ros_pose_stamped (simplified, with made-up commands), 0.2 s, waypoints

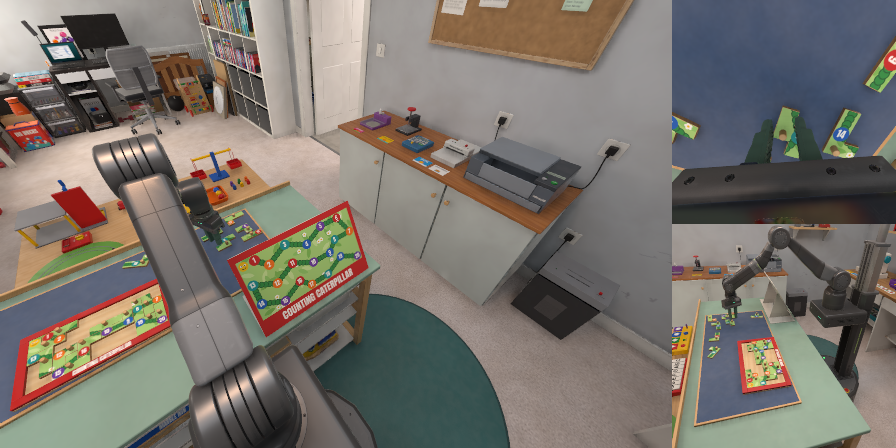R 697 -92 834, 0 0 -100, 90 44 0, 25. Base. Head -38 44. Camera -107 -45 1544, 58 -45 -69, -61 -79 0
pose: {position: {x: 0.6968, y: -0.0924, z: 0.8336}, orientation: {x: -0.528, y: -0.849, z: -0.001, w: 0.002}}
gripper: {position: 0.0253}
base: {forward: 0.0000, left: 0.0000, turn_left: 0.000}
head: {pan: -0.657, tilt: 0.759}

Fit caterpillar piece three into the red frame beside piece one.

pose: {position: {x: 0.7068, y: -0.1205, z: 0.8239}, orientation: {x: -0.504, y: -0.864, z: -0.001, w: 0.002}}
head: {pan: -0.654, tilt: 0.760}
